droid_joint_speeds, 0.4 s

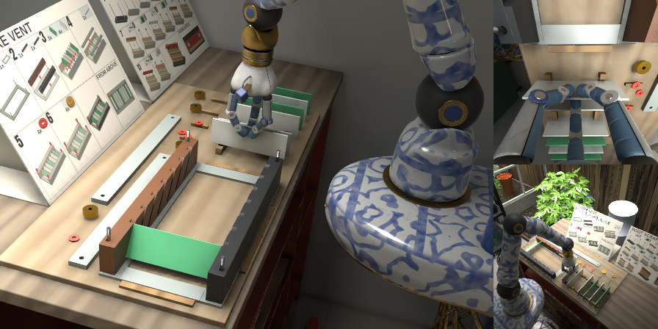R joints -9 20 -23 124 13 38 7, 420 -74 79, 0 0 -100, 86 -51 0, 5, tips 0 -11 147, 9 5 147, -8 5 147. Torso joints 537. Camera 147 1092 707, 19 -84 -51, -96 -28 9

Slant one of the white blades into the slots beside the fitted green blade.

[-0.11, -0.33, 0.02, -0.15, -0.01, 0.49, 0.17, 1.00, 0.000, 0.000, 0.000, 0.000, 0.000, 0.000, 0.000, 0.000, 0.000, 0.000]
